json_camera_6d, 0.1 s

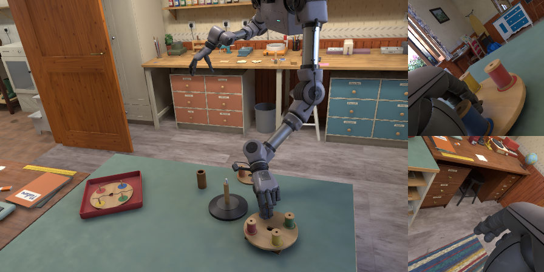R -10 -361 1800, 9 89 45, -97 18 -16, 96, tips 15 -12 123, 26 105 124, 5 106 125, -16 106 122, -40 102 103. L 203 256 1072, 13 99 7, -6 -6 100, 47, tips 15 -16 124, 23 -78 125, 5 -78 125, -11 -40 66, -27 -38 60. Base. Camera 763, -9 -89 -45
{"right": {"position": [-0.010, -0.361, 1.800], "rotation": [0.222, 0.423, -0.879, -0.971, 0.178, -0.159], "gripper": 0.096, "thumb": [0.015, -0.012, 0.123], "index": [0.026, 0.105, 0.124], "middle": [0.005, 0.106, 0.125], "ring": [-0.016, 0.106, 0.122], "little": [-0.040, 0.102, 0.103]}, "left": {"position": [0.203, 0.256, 1.072], "rotation": [-0.989, 0.137, -0.056, -0.065, -0.062, 0.996], "gripper": 0.047, "thumb": [0.015, -0.016, 0.124], "index": [0.023, -0.078, 0.125], "middle": [0.005, -0.078, 0.125], "ring": [-0.011, -0.040, 0.066], "little": [-0.027, -0.038, 0.060]}, "base": [0.000, 0.000, 0.000]}

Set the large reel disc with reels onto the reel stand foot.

{"right": {"position": [-0.010, -0.361, 1.800], "rotation": [0.222, 0.422, -0.879, -0.971, 0.178, -0.159], "gripper": 0.096, "thumb": [0.015, -0.012, 0.123], "index": [0.026, 0.105, 0.124], "middle": [0.005, 0.106, 0.125], "ring": [-0.016, 0.106, 0.122], "little": [-0.040, 0.102, 0.103]}, "left": {"position": [0.203, 0.256, 1.071], "rotation": [-0.989, 0.136, -0.056, -0.065, -0.064, 0.996], "gripper": 0.046, "thumb": [0.015, -0.018, 0.124], "index": [0.023, -0.076, 0.125], "middle": [0.005, -0.076, 0.125], "ring": [-0.012, -0.040, 0.065], "little": [-0.027, -0.038, 0.060]}, "base": [0.000, 0.000, 0.000]}
